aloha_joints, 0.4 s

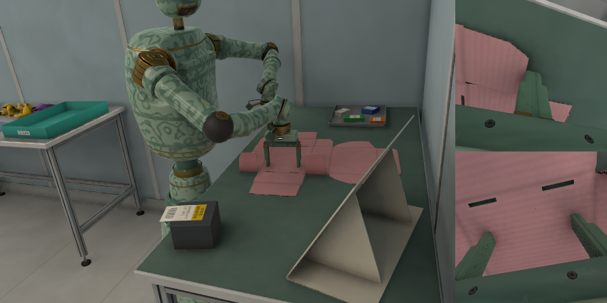R joints 64 24 -81 96 94 -107 13, 436 -83 15, 0 0 -100, -100 -2 0, 100. L joints 80 49 -109 127 86 -87 110, 324 196 20, 0 1 -100, -1 100 1, 0. Torso joints 343. Base. Camera 726 -1304 595, -35 86 -38, 94 33 -12
[1.395, 0.862, -1.905, 2.221, 1.508, -1.513, 1.920, 0.00, 1.116, 0.424, -1.409, 1.677, 1.643, -1.871, 0.222, 0.91, 0.343, 0.000, 0.000, 0.000]

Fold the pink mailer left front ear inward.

[1.480, 0.835, -1.881, 2.275, 1.624, -1.573, 1.986, 0.00, 1.102, 0.423, -1.412, 1.669, 1.617, -1.855, 0.215, 0.91, 0.342, 0.000, 0.000, 0.000]
